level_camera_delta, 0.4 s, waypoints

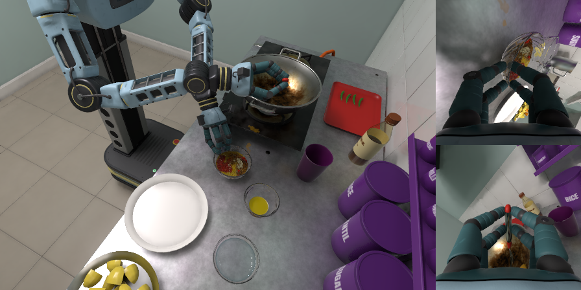R 191 384 520, 100 0 1, 0 65 -76, 4, tips 18 -10 130, 19 10 130, -19 11 130, -19 -10 131. L 52 620 471, 32 69 -65, 42 -72 -55, 1, tips 19 7 131, 19 -10 131, -19 -7 130, -19 10 131. Camera 668, 5 79 62, 100 -6 0

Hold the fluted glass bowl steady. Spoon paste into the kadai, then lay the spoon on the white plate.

R500500500500500500496t500517491i501474485m500471482r500526485 L500499500500500500499t500491496i499513494m499514493r499486493
